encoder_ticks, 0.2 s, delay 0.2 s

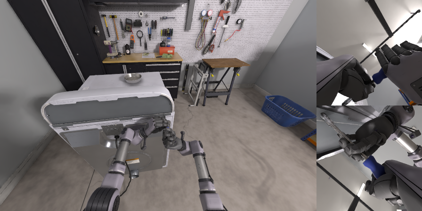R joints 33 -1 63 141 -91 91, 557 -59 968, -10 2 100, -3 100 -2, 0, tips 24 64 113, 22 45 68, 5 40 69, -11 31 55, -27 37 54. L joints 46 -4 48 122 -77 -95, 638 -55 903, 18 -98 -3, -1 3 -100, 0, tips 14 -44 123, 21 -50 125, 5 -47 124, -11 -50 123, -29 -54 109. Torso joints 262. Base. Head 0 40. Camera 244 0 1385, 76 0 -64, 0 -100 0
2422,2039,2767,3656,1017,3089,0,24,64,113,22,45,68,5,40,69,-11,31,55,-27,37,54,2570,1998,2591,3437,1175,971,0,14,-44,123,21,-50,125,5,-47,124,-11,-50,123,-29,-54,109,262,0,0,2048,2049,2503

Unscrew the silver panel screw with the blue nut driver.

2473,2060,2988,3170,923,3277,0,28,91,89,22,42,65,5,43,63,-11,34,50,-27,37,54,2575,2006,2589,3444,1174,974,0,21,-82,99,19,-27,113,5,-38,118,-10,-43,118,-30,-52,109,263,0,0,2048,2049,2503
